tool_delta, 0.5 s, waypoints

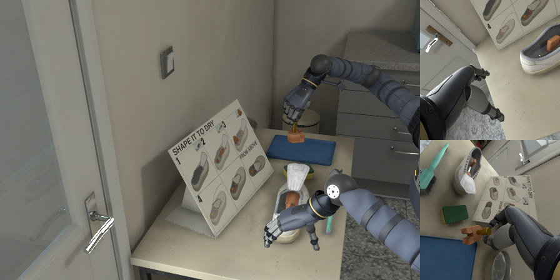R 270 726 1480, -21 96 20, -63 2 -78, 8, tips 15 30 124, 16 60 126, 7 45 63, -10 43 56, -22 41 51. L 181 794 920, 1 100 2, 94 0 -34, 96, tips 15 13 123, 21 -106 124, 4 -106 125, -13 -107 122, -28 -105 102. Camera 905, -2 47 88, 100 4 0

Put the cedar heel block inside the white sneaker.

R573661441481500444492t502517495i503483494m500500500r500499501l500500500 L500500500t500499500i500501500m500501500r500501500l501501501
